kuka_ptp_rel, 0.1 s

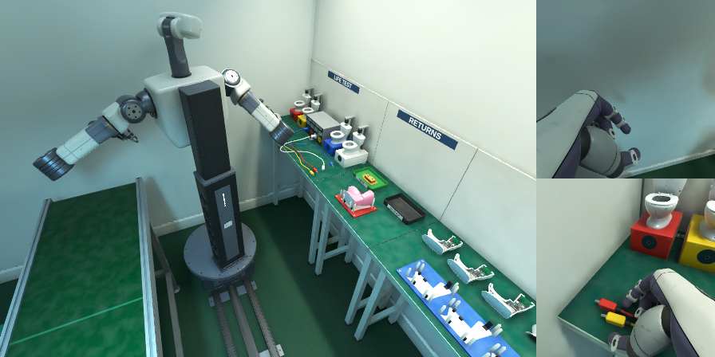R joints -50 21 40 119 4 -50 104, 246 -598 14, 57 -6 -82, -11 -99 0, 24, tips 15 20 124, 15 74 126, 6 43 74, -10 40 66, -21 39 60. L joints -9 69 -12 131 67 -39 40, 400 202 125, -10 -57 -82, -98 17 0, 12, tips 15 -28 124, 15 -65 125, 6 -44 74, -10 -40 66, -22 -39 59. Torso joints 723. Base. Camera -1088 403 894, 63 -46 -63, -60 -80 -2

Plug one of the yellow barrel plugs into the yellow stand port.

R: GRIP(16.8)
R: SET_thumb({thumb_x 0.0, thumb_y 2.0, thumb_z 0.0})
R: SET_index({index_x 0.0, index_y -2.0, index_z 0.0})
L: PTP_REL {A1 -0.07, A2 0.04, A3 0.05, A4 0.01, A5 0.02, A6 0.05, A7 -0.01}
L: GRIP(11.7)
